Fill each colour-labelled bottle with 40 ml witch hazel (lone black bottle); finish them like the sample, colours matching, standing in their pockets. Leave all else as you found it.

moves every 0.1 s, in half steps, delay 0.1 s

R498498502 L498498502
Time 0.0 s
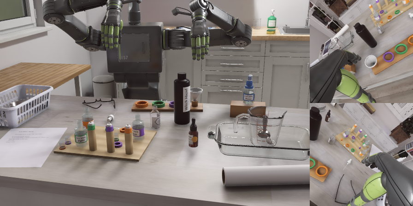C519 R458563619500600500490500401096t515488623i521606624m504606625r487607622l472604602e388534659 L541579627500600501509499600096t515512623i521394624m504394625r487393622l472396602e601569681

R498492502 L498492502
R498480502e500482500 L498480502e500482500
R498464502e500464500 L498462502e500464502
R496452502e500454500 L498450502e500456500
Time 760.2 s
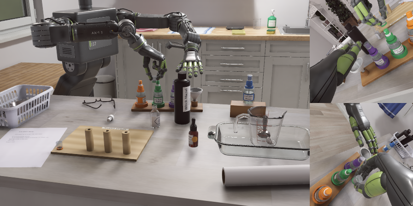C519 R498593596501600502598498521011t514531624i524559626m506556625r490542556l478541551e399547580 L532608621497595470509530595030t556396574i527357597m505347602r483355597l460378585e528557731

R506494517
hold
R498498502
hold
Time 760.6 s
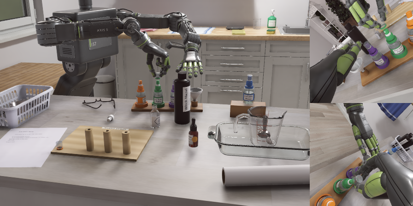C519 R500592601501600502598498522011t514531624i524559626m506556625r490543556l478541551e402546580 L532608621497595470509530595030t556396574i527357597m505347602r483355597l460378585e528557731

hold
hold
hold
R498500500
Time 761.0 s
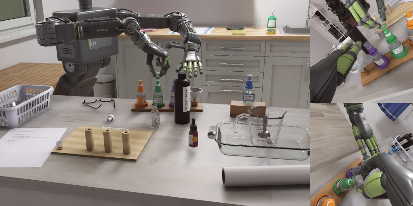C519 R500592601501600502598498522011t514531624i524559626m506556625r490543556l478541551e402546580 L532608621497595470509530595030t556396574i527357597m505347602r483355597l460378585e528557731

hold
hold
Rt503512497
L498498502
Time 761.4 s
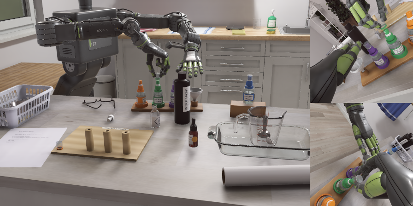C519 R500592601501600502598498522011t514531624i524559626m506556625r490543556l478541551e402546580 L532608621497595470509530595030t556396574i527357597m505347602r483355597l460378585e528557731

hold
hold
hold
hold
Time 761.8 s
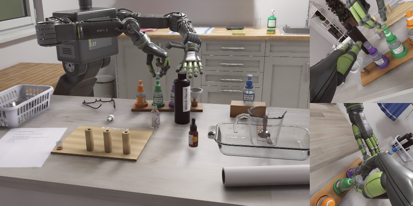C519 R500592601501600502598498522011t515531624i524559626m506555625r490543556l478541551e402546580 L532608621497595470509530595030t556396574i527357597m505347602r483355597l460378585e528557731

hold
hold
hold
hold
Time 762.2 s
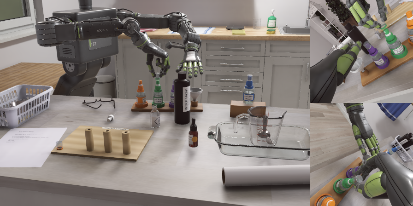C519 R500592601501600502598498522011t515531624i524559626m506555625r490543556l478541551e402546580 L532608621497595470509530595030t556396574i527357597m505347602r483355597l460378585e528557731

hold
hold
hold
hold
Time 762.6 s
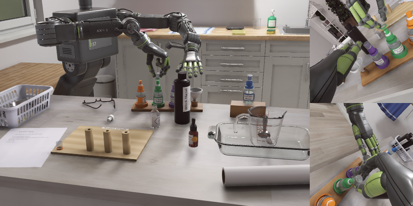C519 R500592601501600502598498522011t515531624i524559626m506555625r490543556l478541551e402546580 L532608621497595470509530595030t556396574i527357597m505347602r483355597l460378585e528557731

Ri498491497m500497499
hold
hold
hold
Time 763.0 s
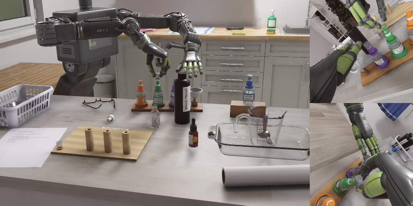C519 R500592601501600502598498522011t515531624i524559626m506556625r490543556l478541551e402546580 L532608621497595470509530595030t556396574i527357597m505347602r483355597l460378585e528557731

hold
hold
hold
hold
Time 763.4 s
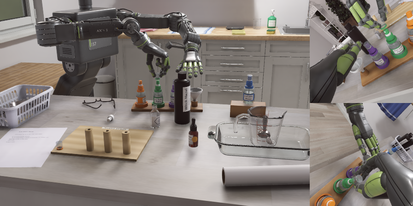C519 R500592601501600502598498522011t515531624i524559626m506556625r490543556l478541551e402546580 L532608621497595470509530595030t556396574i527357597m505347602r483355597l460378585e528557731

hold
hold
hold
hold
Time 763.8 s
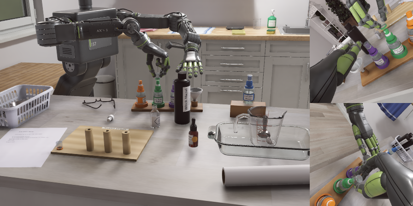C519 R500592601501600502598498522011t515531624i524559626m506556625r490543556l478541551e402546580 L532608621497595470509530595030t556396574i527357597m505347602r483355597l460378585e528557731

hold
hold
Rt501512497
hold
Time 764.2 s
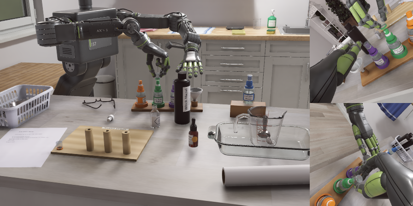C519 R500592601501600502598498522011t515531624i524559626m506556625r490543556l478541551e402546580 L532608621497595470509530595030t556396574i527357597m505347602r483355597l460378585e528557731

hold
hold
hold
hold
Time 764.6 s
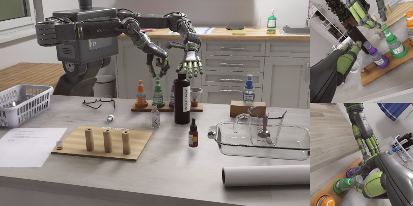C519 R500592601501600502598498522011t514531624i524559626m506556625r490543556l478541551e402546580 L532608621497595470509530595030t556396574i527357597m505347602r483355597l460378585e528557731

hold
hold
hold
hold
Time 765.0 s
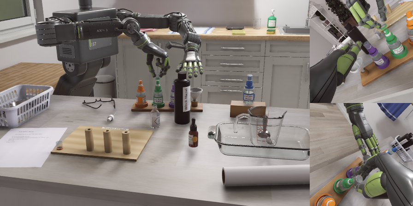C519 R500592601501600502598498522011t514531624i524559626m506556625r490543556l478541551e402546580 L532608621497595470509530595030t556396574i527357597m505347602r483355597l460378585e528557731

hold
hold
hold
hold
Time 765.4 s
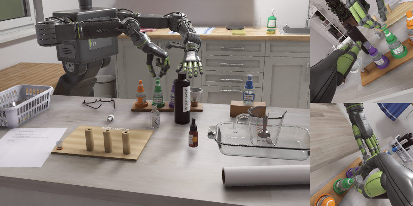C519 R500592601501600502598498522011t514531624i524559626m506556625r490543556l478541551e402546580 L532608621497595470509530595030t556396574i527357597m505347602r483355597l460378585e528557731

hold
hold
hold
R499498504502500498500
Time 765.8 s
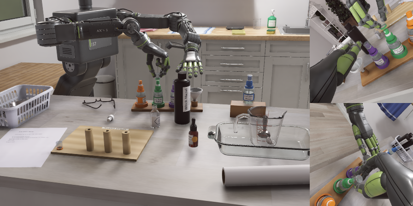C519 R500592601501600502598498522011t514531624i524559626m506556625r490543556l478541551e402546580 L532608621497595470509530595030t556396574i527357597m505347602r483355597l460378585e528557731

R497500504501500496500
R497500504503500494500
R497500504
R499500504502500498500
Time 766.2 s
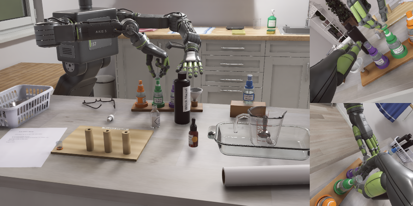C519 R500592601504600504597495522011t514531624i524559626m506556625r490543556l478541551e401547580 L532608621497595470509530595030t556396574i527357597m505347602r483355597l460378585e528557731

R499502504
R498502502
R498504502
R500508502
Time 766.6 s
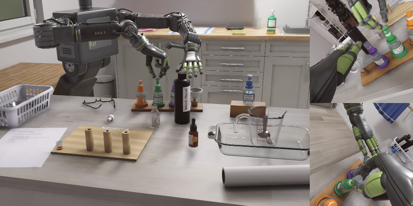C519 R500593602505600505597494522011t514531624i524559626m506556625r490543556l478541551e400548580 L532608621497595470509530595030t556396574i527357597m505347602r483355597l460378585e528557731

R500510502
R498508502
R499508504
R499510504
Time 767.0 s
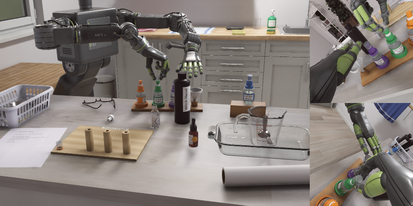C519 R500595601505600505597494522011t514531624i524559626m506556625r490543556l478541551e400549580 L532608621497595470509530595030t556396574i527357597m505347602r483355597l460378585e528557731

R498510502
R498508502
R498508502
R498508502
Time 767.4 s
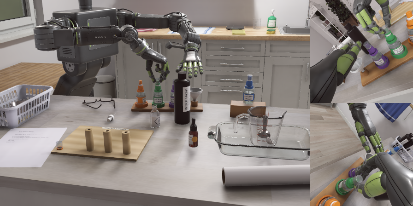C519 R500598602505600505597494522011t514531624i524559626m506556625r490543556l478541551e400550579 L532608621497595470509530595030t556396574i527357597m505347602r483355597l460378585e528557731

R498506502
hold
R498498502t503513496i498490496
hold
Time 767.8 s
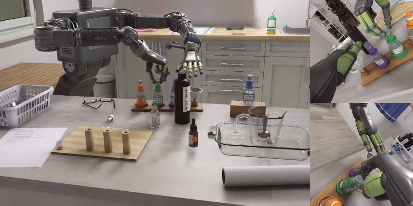C519 R500599602505600505597494522011t514531624i524559626m506556625r490543556l478541551e400551579 L532608621497595470509530595030t556396574i527357597m505347602r483355597l460378585e528557731

hold
hold
hold
hold
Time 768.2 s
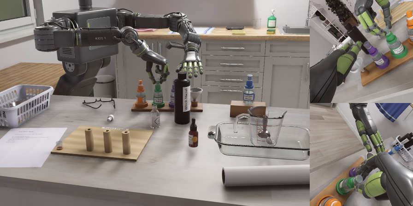C519 R500599601505600505597494522011t515531624i524559625m506556625r490543556l478541551e400551579 L532608621497595470509530595030t556396574i527357597m505347602r483355597l460378585e528557731

Rt502511498i498491497r500501500
hold
hold
Rt503513497
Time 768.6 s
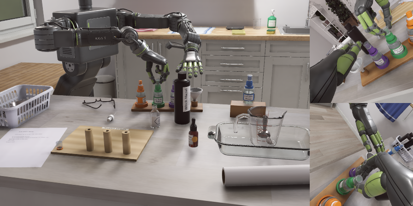C519 R500599602505600505597494522012t514530625i523559625m506556625r490543556l478541551e400551579 L532608621497595470509530595030t556396574i527357597m505347602r483355597l460378585e528557731

Rt503512497
hold
Rt502512497
hold
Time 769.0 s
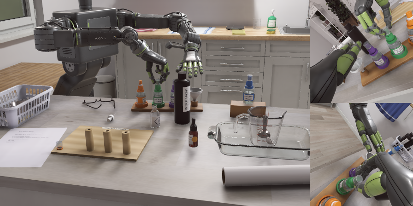C519 R500599601505600505597494522011t515531625i523559626m506556625r490543556l478541551e400551579 L532608621497595470509530595030t556396574i527357597m505347602r483355597l460378585e528557731

hold
hold
hold
Rt502513496i499490496
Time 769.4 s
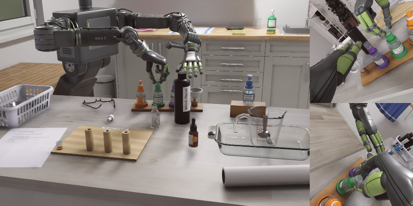C519 R500599602505600505597494522011t515531625i523559626m506556625r490543556l478541551e400551579 L532608621497595470509530595030t556396574i527357597m505347602r483355597l460378585e528557731

Rt502515495i499489496m500496498
hold
Rt502511497i498491497m500498499
hold
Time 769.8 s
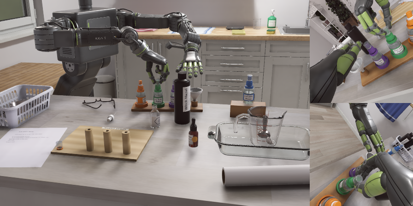C519 R500599601505600505597494522011t515531624i524559625m506555625r490543556l478541551e400551579 L532608621497595470509530595030t556396574i527357597m505347602r483355597l460378585e528557731

hold
Rm500497499
hold
hold
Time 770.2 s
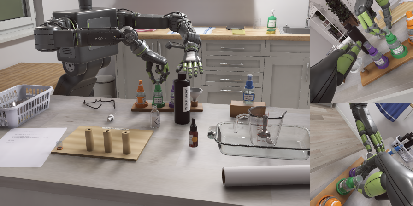C519 R500599602505600505597494522011t515531624i524559625m506556625r490543556l478541551e400551579 L532608621497595470509530595030t556396574i527357597m505347602r483355597l460378585e528557731

hold
hold
hold
hold
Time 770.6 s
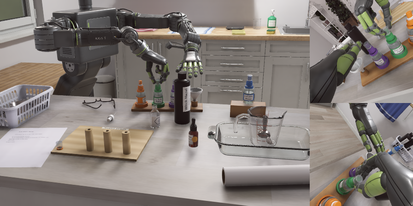C519 R500599602505600505597494522011t515531624i524559625m506556625r490543556l478541551e400551579 L532608621497595470509530595030t556396574i527357597m505347602r483355597l460378585e528557731

Rt501507498i499494498m500498499
Rt500501500i500499500m500499500
R500498502500498500500t500498500i500502500m500502500
Rt500496500i500504500m500504500
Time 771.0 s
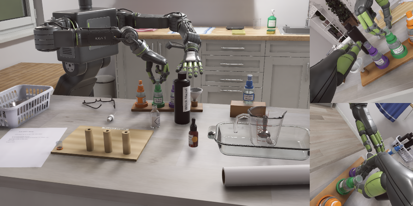C519 R500599602505600505597494522012t514530624i524559626m506556625r490543556l478541551e400551579 L532608621497595470509530595030t556396574i527357597m505347602r483355597l460378585e528557731

Rt500493500i500509500m500512500r500499501l500499501
R498496502t500491500i500510500m500514500r500500503l501498503
R498484502t501496500i500507500m500510500r500499504l501498505
R498470502t501500500r500497505 L496496502
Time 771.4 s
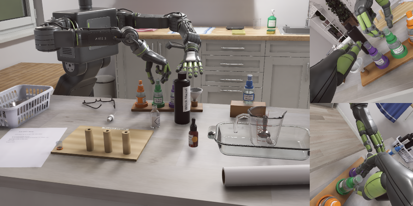C519 R500599601505600505597494523024t514525625i524566626m507564625r490543557l478541552e400551579 L532608621497595470509530595030t556396574i527357597m505347602r483355597l460378585e528557731

R491460495r500498506 L490494499500498500500
R484456486l500500502 L481490494502498500500
R479466478 L462482487506496499500
R475478473500502500500r500500502l500500502 L445478481508492499500
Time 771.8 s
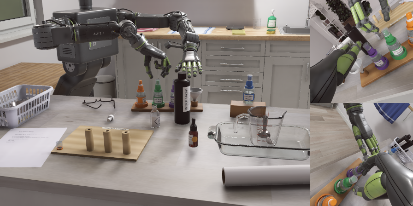C519 R498592600505600505597494523032t515523625i524570626m507571625r490540564l479539557e399549579 L531607620497595470508530595030t556396574i527357597m505347602r483355597l460378585e528555730

R465484464498506500500 L430478472510490499500
R456482451498508500500l501500502 L417484468510490499500e470426437
R442482439500510502500 L411498467510488499500e461434428
R433482428500510502500 L414512468512486501500e463470432
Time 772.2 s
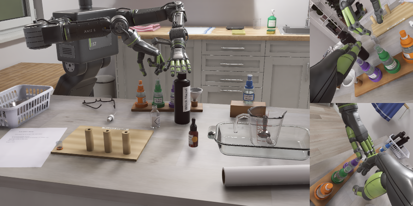C519 R491588592505600504598494519032t515523625i524570626m507571625r490540566l478539559e391548579 L516603614499597477502523597030t556396574i527357597m505347602r483355597l460378585e524540721

R430484422498510502500 L426526473510488501500e475512443
R432486422498510502500 L443532479508490501500
R434488423498510502500 L464534488
R432490426498510502500 L479532494502498500500
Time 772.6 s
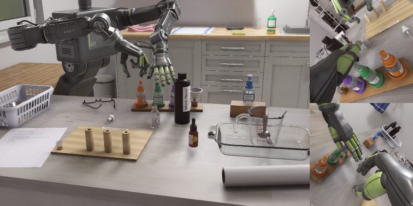C519 R478585577504600503599495512032t515523625i524570626m507571625r490540566l479539559e377549579 L502608608501599484495516599030t556396574i527357597m505347602r483355597l460378585e517538708

R432492426498510502500e455500510 L490528499500498500500
R430496422498510502500e463496509 L496522502
R430500420498510502500 L499512504
R430506422498510502500
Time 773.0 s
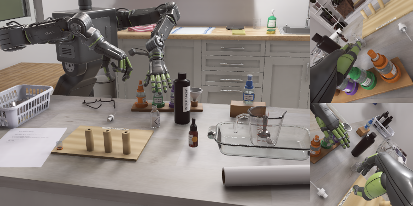C519 R461584557504600502600496504032t515523625i524570626m507571625r490540566l479539559e367549581 L498615607501599486492514599030t556396574i527357597m505347602r483355597l460378585e517543705

R430518424498510502500
R432524424498510502500
R435532429498510502500
R440538435498512502500
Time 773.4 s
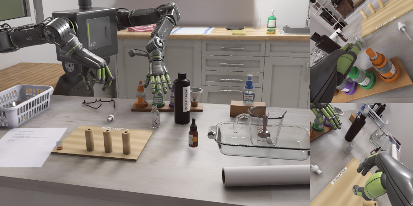C519 R445588539502600501600498496032t515523625i524570626m507571625r490540566l479539559e362551582 L498616607501599486492514599030t556396574i527357597m505347602r483355597l460378585e517543705

R440546435498512502500
R440552435498512502500
R442556437498512500500
R446560438498510500500
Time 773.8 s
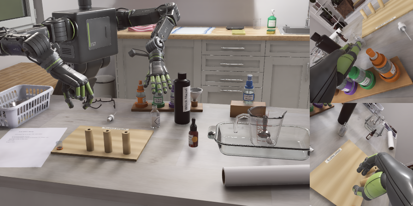C519 R432598524501600501599499487032t515523625i524571626m507571625r490540566l479539559e361554583 L498616607501599486492514599030t556396574i527357597m505347602r483355597l460378585e517543705

R451558446498510502500
R456552453498508502500e535514490
R468536468498506500500e529508492
R482520482498504500500 L500498504
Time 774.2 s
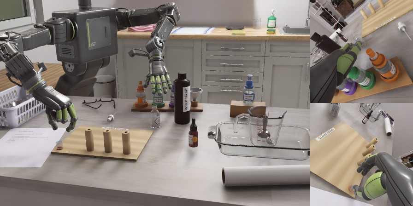C519 R420611511500600500598500480032t515523625i524571626m507571625r490540566l479539559e366557581 L498616607501599486492514599030t556396574i527357597m505347602r483355597l460378585e517543705

R491506495
hold
hold
hold
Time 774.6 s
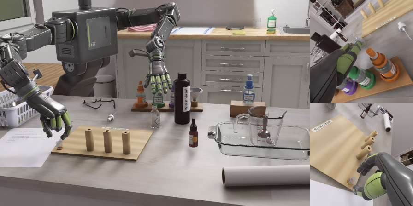C519 R418614509500600500598500479032t515523625i524570626m507571625r490540566l479539559e368558581 L498616607501599486492514599030t556396574i527357597m505347602r483355597l460378585e517543705

hold
hold
R501496506
hold
